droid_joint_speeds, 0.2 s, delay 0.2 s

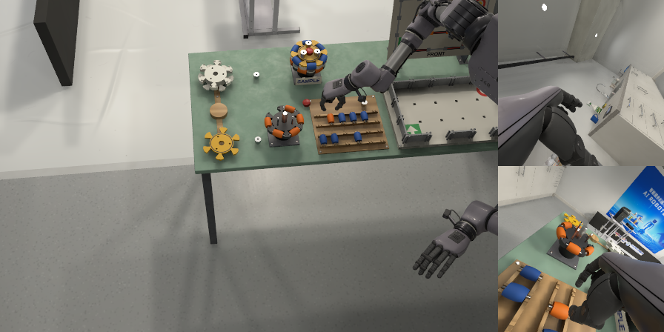R joints -46 37 108 -13 -45 79, 228 -484 899, -2 0 -100, 77 -64 -2, 19, tips 15 23 124, 23 70 126, 5 44 74, -11 40 66, -27 38 60. L joints -18 8 125 159 25 -167, 483 216 1095, 72 25 -65, -69 13 -71, 96, tips 15 12 123, 26 -105 124, 5 -106 125, -16 -106 122, -40 -102 103. Torso joints 632. Base. Camera 1224 351 2556, -30 -41 -86, -82 57 1

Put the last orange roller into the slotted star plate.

[0.10, -0.13, -0.18, -0.07, 0.11, -0.06, 0.80, 0.000, 0.000, 0.000, 0.000, 0.000, 0.000, 0.000, 0.000, 0.000, 0.000, 0.000, 0.000, 0.000, 0.000, 0.000, 0.00, 0.01, 0.00, 0.00, 0.01, 0.01, 0.00, 0.000, 0.000, 0.000, 0.000, 0.000, 0.000, 0.000, 0.000, 0.000, 0.000, 0.000, 0.000, 0.000, 0.000, 0.000, 0.000, 0.000, 0.000, 0.00]
